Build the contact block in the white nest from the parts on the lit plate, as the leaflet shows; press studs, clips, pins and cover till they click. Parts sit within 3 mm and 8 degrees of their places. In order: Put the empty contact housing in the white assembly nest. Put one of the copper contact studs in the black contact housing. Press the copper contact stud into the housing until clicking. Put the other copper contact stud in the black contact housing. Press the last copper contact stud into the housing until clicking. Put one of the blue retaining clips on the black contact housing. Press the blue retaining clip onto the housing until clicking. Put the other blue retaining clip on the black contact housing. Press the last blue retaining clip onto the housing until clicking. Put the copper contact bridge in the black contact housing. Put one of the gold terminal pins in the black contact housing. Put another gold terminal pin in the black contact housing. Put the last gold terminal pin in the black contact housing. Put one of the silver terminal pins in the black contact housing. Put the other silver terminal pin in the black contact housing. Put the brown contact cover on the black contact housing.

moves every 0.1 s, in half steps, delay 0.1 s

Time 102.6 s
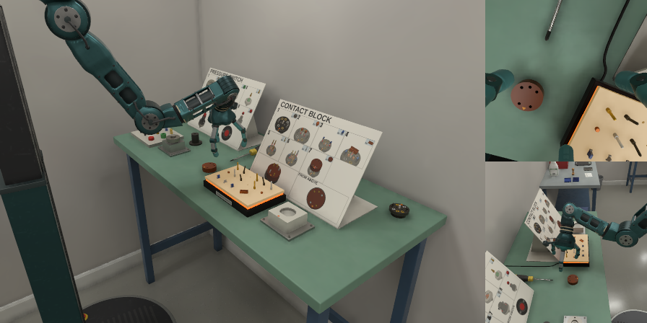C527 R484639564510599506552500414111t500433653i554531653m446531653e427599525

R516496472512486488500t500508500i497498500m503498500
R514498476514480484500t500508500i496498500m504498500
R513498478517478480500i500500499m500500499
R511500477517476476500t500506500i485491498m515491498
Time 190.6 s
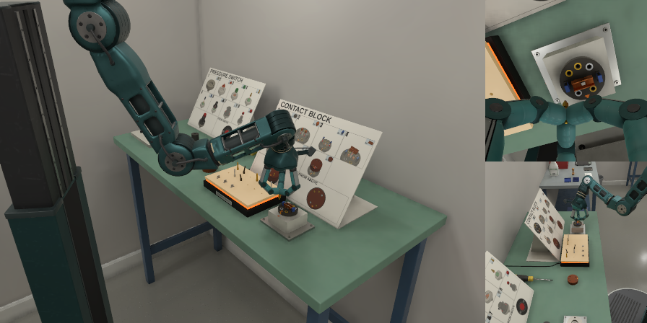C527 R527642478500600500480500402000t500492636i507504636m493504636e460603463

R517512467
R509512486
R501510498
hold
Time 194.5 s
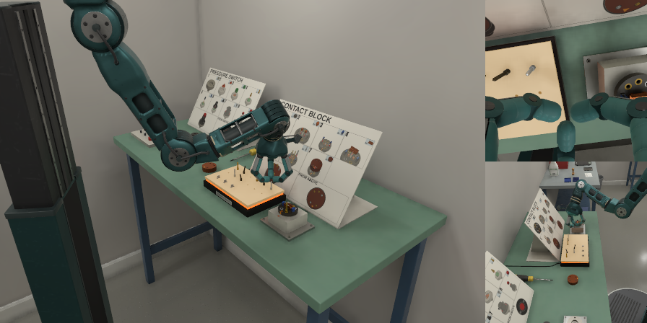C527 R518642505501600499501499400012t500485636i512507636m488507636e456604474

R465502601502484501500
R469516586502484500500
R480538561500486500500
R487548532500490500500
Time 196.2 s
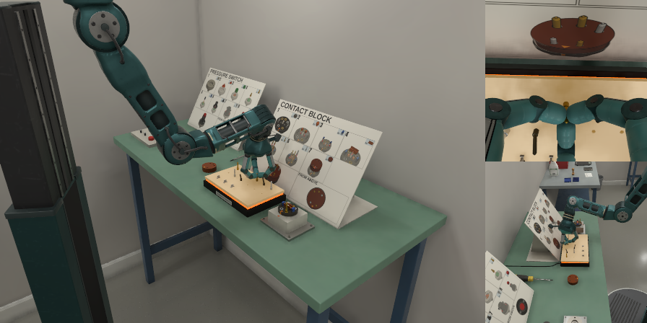C527 R510653527501600500516500401002t500492637i508505637m492505637e454604481

Rt500502497i496498496m504498496
Rt500505495i492496493m508495493
Rt500507494i490494491m510494491
Rt500506496i491495493
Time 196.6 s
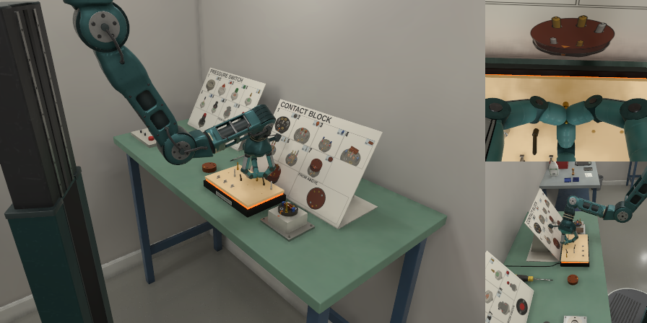C527 R510653527501600500516500401000t500492636i507504635m493504636e454604481

R500494500t500507496m509495493
R500486500
R500470500500502500500
R500450498500506500500
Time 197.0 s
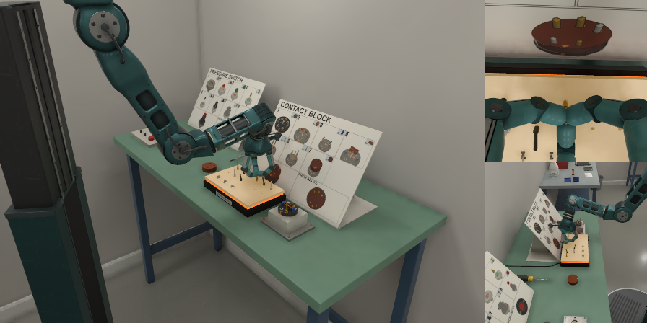C527 R510650527500600500515500401000t500492636i507504635m493504636e454603481

R511448479500512500500
R529464443500516502500
R541484416500520502500
R546494402500522500500
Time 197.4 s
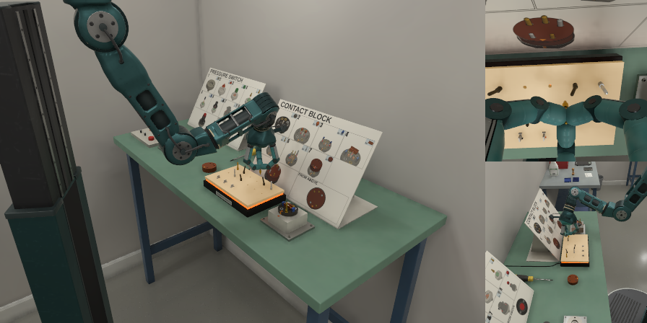C527 R515642517500600500504500400000t500492636i507504635m493504636e456603477

R548500400500522500500
R548500402500522500500
R547500404498520500500
R544500409498520500500
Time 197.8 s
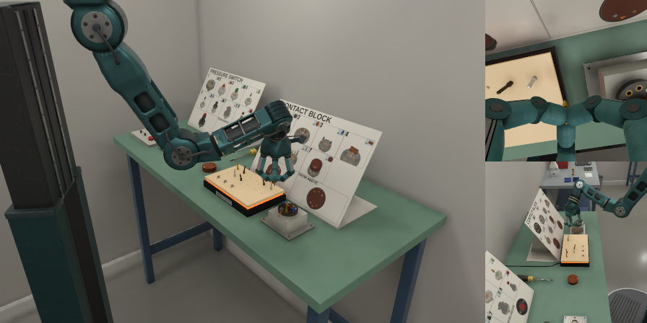C527 R525642496500600501489501401000t500492636i507504635m493504636e460602470

R539502423500518498500
R530506439500514498500
R517512461498508500500
R508514484498504500500
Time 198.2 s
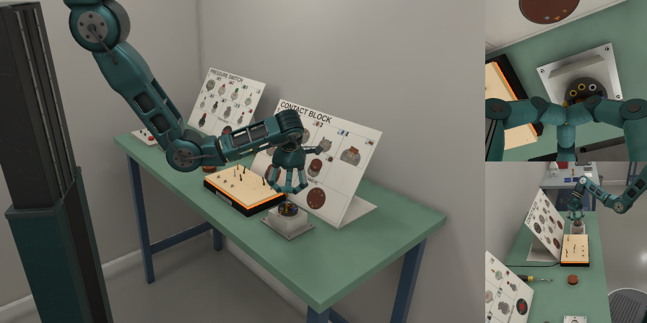C527 R531643483500600501478500402000t500492636i507504635m493504636e463601465

R501512498
hold
R500502500
hold
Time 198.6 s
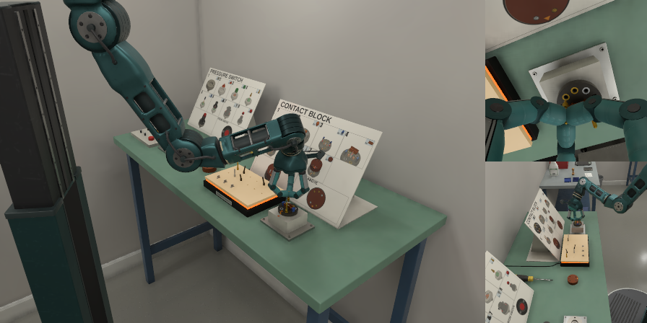C527 R532645482500600500478500403000t500492636i507504635m493504636e463601465

hold
R500504500
R500508500
R500512500
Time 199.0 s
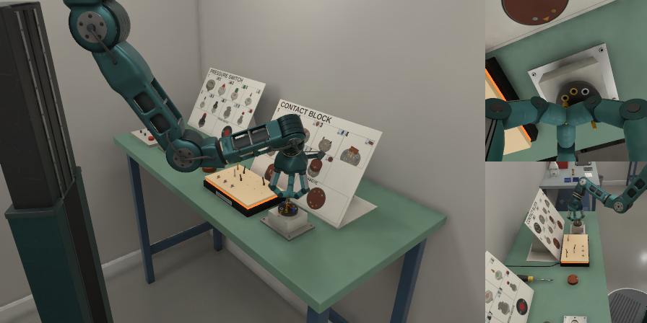C527 R532646482500600500478500403000t500492636i507504635m493504636e463601465

R500512500
R500512500
R500514500
R500516500
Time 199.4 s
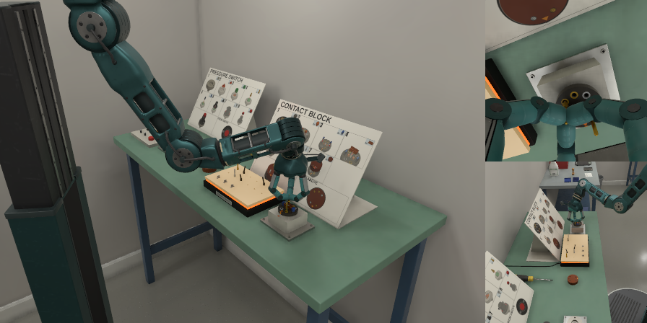C527 R532648482500600500478500403000t500492636i507504635m493504635e463601465

R500518500
R500520500
R500522500
hold
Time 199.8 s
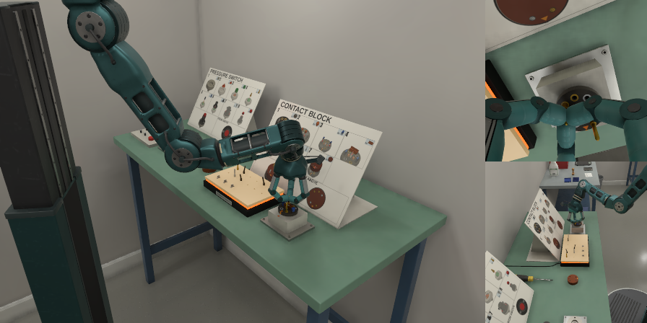C527 R532650482501600500478500402000t500492635i507504635m493504635e463601465

hold
hold
R500506498t500503498i496497498m505497497
R498502499t500500501i499500500m501500500
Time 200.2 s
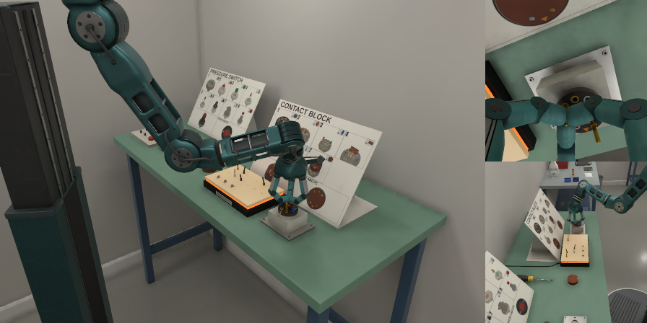C527 R532650482501600500478500402000t500492635i507504635m492504635e463601465

R500500500t500499500i501500500m499500500
Rt500498500i502501500m498501500
Rt500498500i502501500m498501500
R500500498t500497500i503501500m498501500
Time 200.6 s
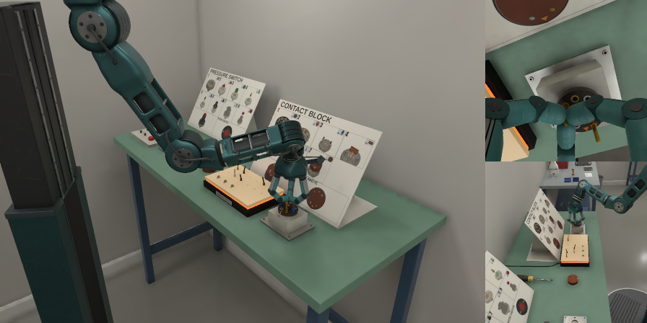C527 R532650482500600500478500403004t500490636i509505635m491505635e463601465

R500486500t500497500m498501500
R497472505500498500500
R483462531500494500500
R465462560500490500500t500499501i501501501m499501501
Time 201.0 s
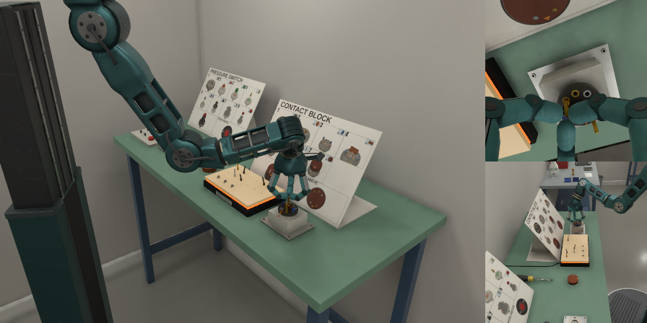C527 R531645484500600500479500402009t500487636i511506635m489506635e462601466

R450476584500486500500i502501501
R445492594500484500500t500499501m499501501
R442500599500484500500t500499500
R442502599500484502500
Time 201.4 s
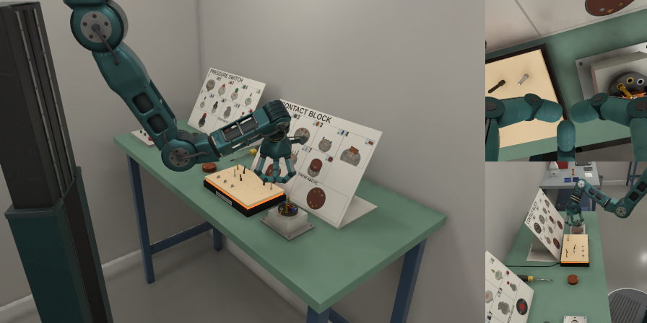C527 R520642503501600499490500400011t500486637i512507636m488507636e456604472

R442502601502484501500
R444500600502484500500
R444500598500486500500
R442500599500486502500
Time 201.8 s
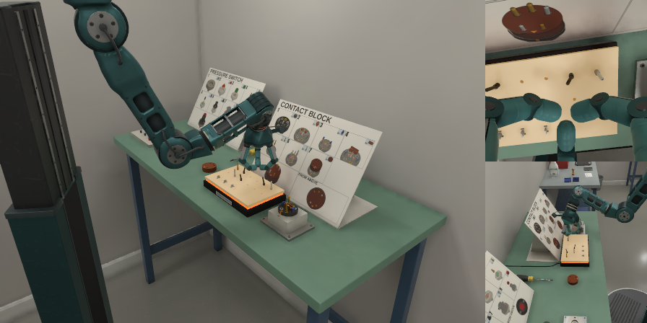C527 R508642525501600499502499400012t500486636i512507636m488507636e451605479

R442500599502484501500
R445502596502484500500
R454522581502486500500
R465540560502488500500
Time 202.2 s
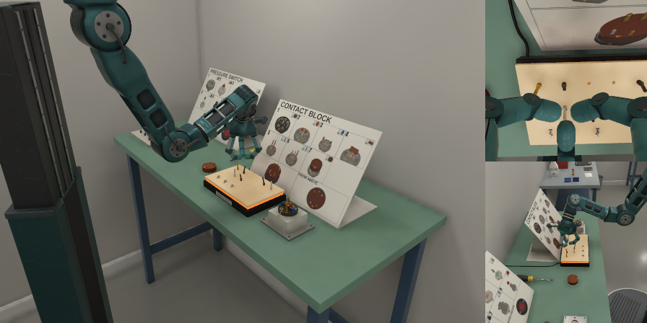C527 R496643544501600500513500401012t500486636i512507636m488507636e449604487

R481546531
R494540510
R500530500
R501520498
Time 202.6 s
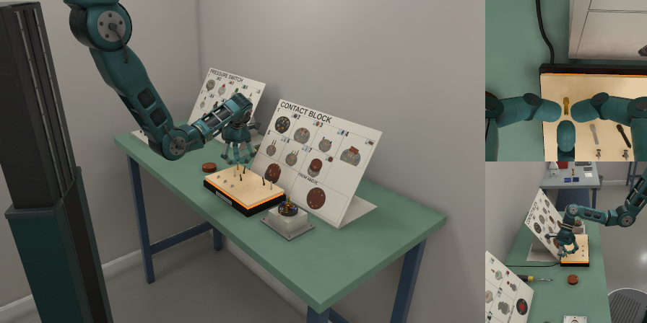C527 R494652549501600500516500401012t500486636i512507636m488507636e448604488

hold
hold
R500500500
hold
Rt500503500i498499500m502499500
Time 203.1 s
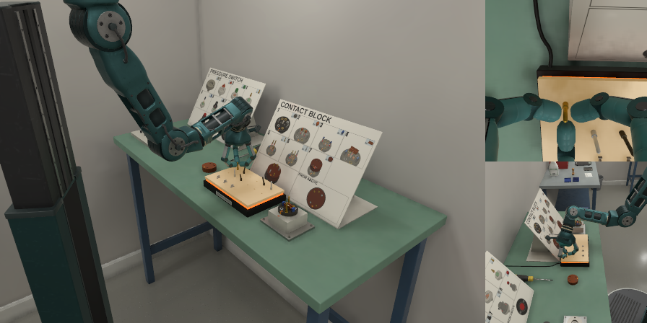C527 R494653548501600500515500401012t500486636i512507636m488507636e447604487

Rt500505500i496498500m504498500
Rt500505500
Rt500505500i496498500m504497500
Rt500505500i496498500m504497500
Rt500500499i500500501m501500500
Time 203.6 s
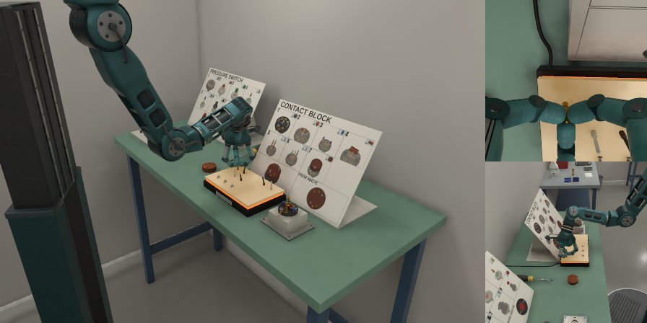C527 R494653548501600500515500401002t500492637i509505637m492505637e447604487

Rt500502498i496498497m504498497
Rt500505495i492496493m508496493
R500500500t500507494i490494491m510494491
R500490500t500507495
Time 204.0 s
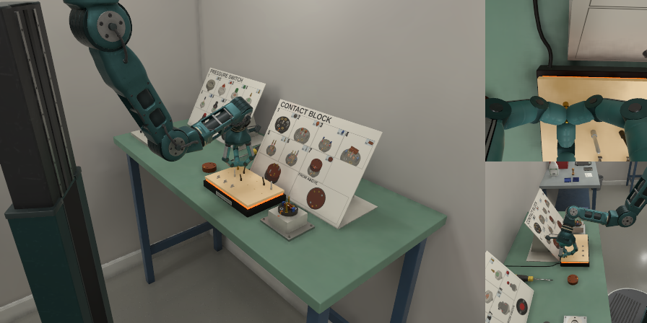C527 R494653548501600500515500401000t500492636i507504635m493504636e447604487

R500476500i492495494
R500452500
R501434498
R513424478498504500500
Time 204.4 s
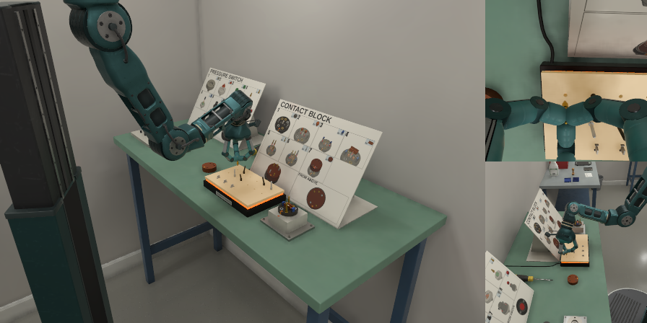C527 R494644548501600501515501401000t500492636i507504635m493504636e448604488

R528426454499506502500
R544452428500508502500
R556484410500508500500
R560500401498506500500
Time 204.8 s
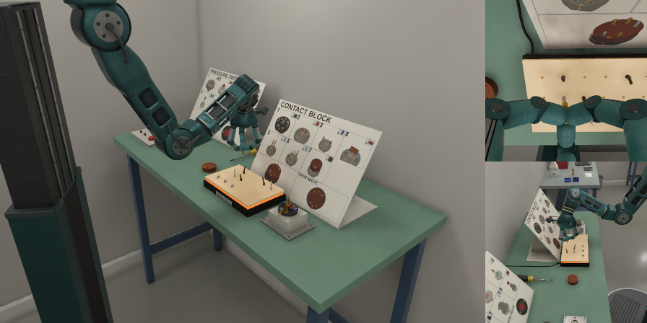C527 R502634535501600501510501401000t500492636i507504635m493504636e453603484

R560500401498506500500
R560500401498508500500
R558500401498508500500
R560500401500506500500
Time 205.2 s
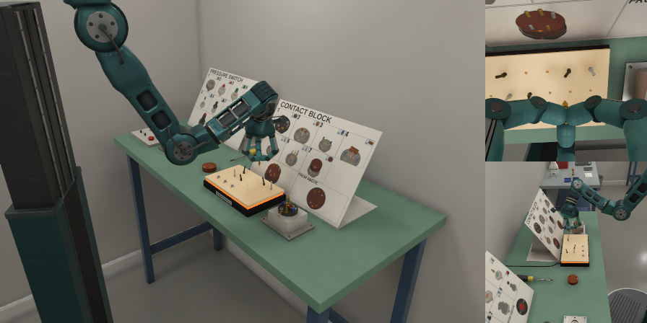C527 R513634516500600500506500400000t500492636i507504635m493504636e457603479

R560500401500506500500
R560500401498508500500
R559502403498508499500
R556510408498506499500
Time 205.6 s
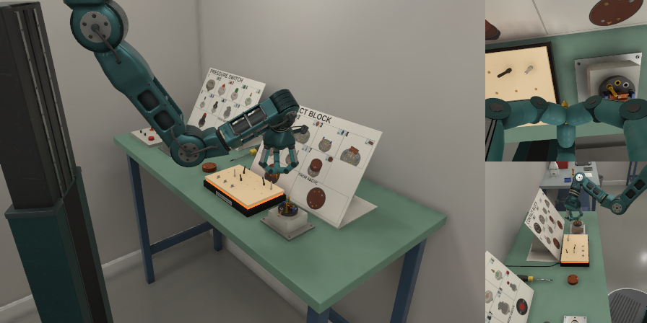C527 R527634492500600500500500400000t500492636i507504635m493504636e466599469

R550522418500506500500
R534538444
R515550476
R503544495498502499500
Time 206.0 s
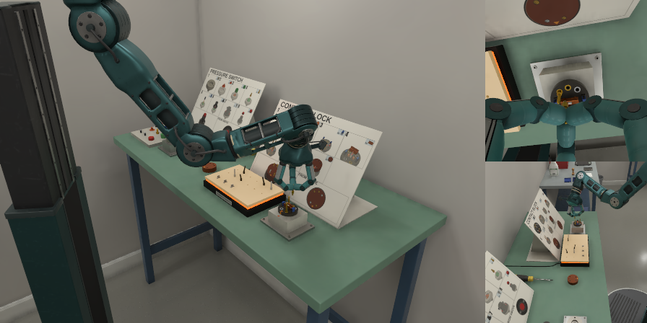C527 R535641480499600501497501400000t500492636i507504635m493504636e470597464

R500528500
R499512502i493496494m509493491
Rm509493491
Rm509493492
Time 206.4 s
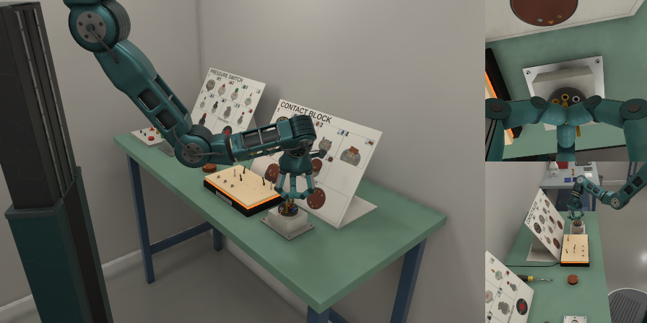C527 R535645480500600500496500400000t500492636i507504635m493504636e469597464

Rm509493492
Rm509493492
R500504500m509493492
R500508500m509493492
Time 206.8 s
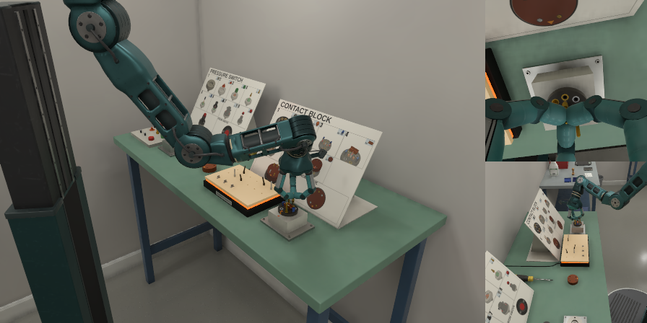C527 R535645480500600500496500400000t500492636i507504635m493504636e469597464

R500512500m509493492
R500512500m509493492
R500512500m509493492
R500514500m509493492
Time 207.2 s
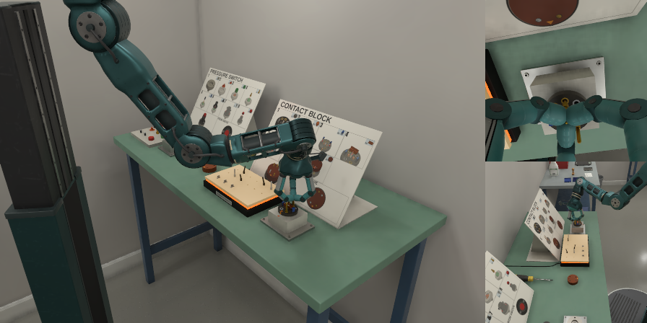C527 R535647480500600500496500400000t500492636i507504635m493504636e469598464

R500516500i493495495m509493493
R500518500m508493493
R500520500m508493493
R500522500t500506496m508493493
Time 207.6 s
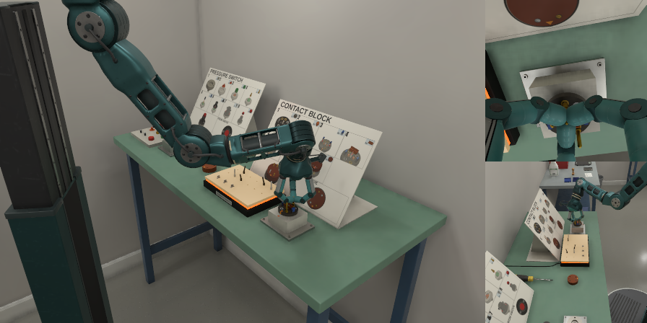C527 R535649480500600500496500400000t500492635i507504635m493504635e469597464

Rm508493493
Rm508493493
Rm508493494
Rm508493494
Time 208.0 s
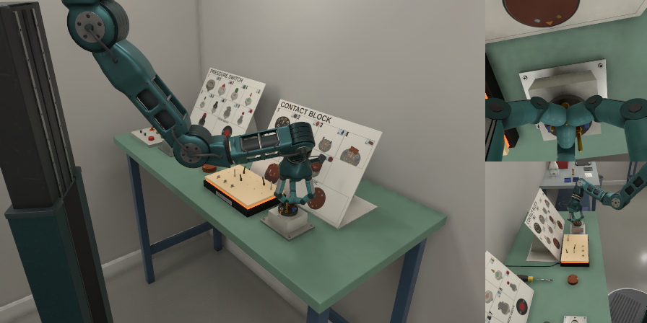C527 R535649480501600500496500400000t500492635i507504634m493504635e469598464

Rt500505497i495496497m506495495
R500508498t500502499i498499499m502498498
R500502498t500499500i501500500m499500500
R500500500t500498500
Rt500498500i502501500m498501500
Rt500497500i502501500m498501500
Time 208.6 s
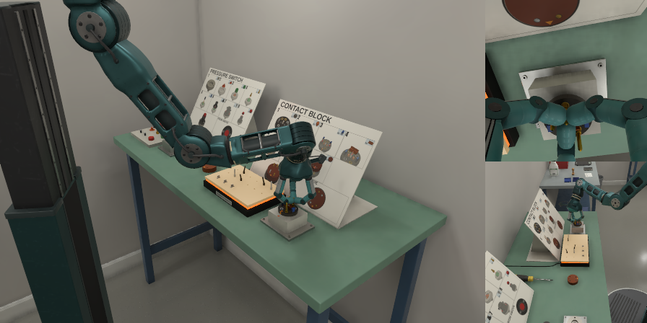C527 R535649480500600500496500400003t500490635i508505635m492505635e468598464

R500498498t500497500i503502500m497502500
R500488500i502501500m498501500
R499476504500502500500t500498501i502501501m498501501
R493474520500514500500
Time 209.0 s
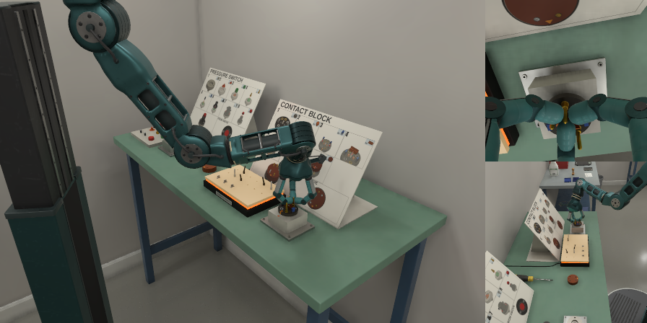C527 R535648480500600500496500400009t500487635i511506635m489506635e469598464

R482478537500526500500m499501501
R475486551500532500500t500499501i501501501
R475494558500536500500
R475500558500536500500
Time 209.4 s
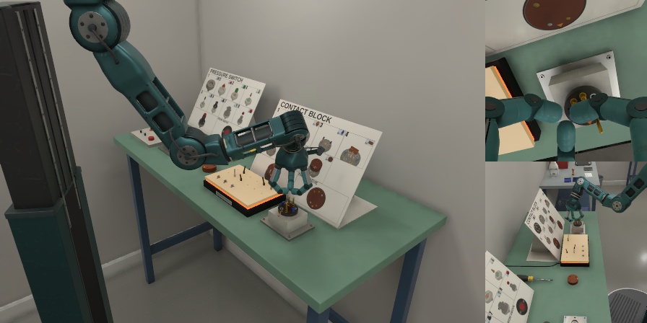C527 R531644489500600500478500403011t500486636i512507636m488507636e462601468

R475502558500536500500
R475500558500536500500
R475500558502536500500
R475500558502534500500
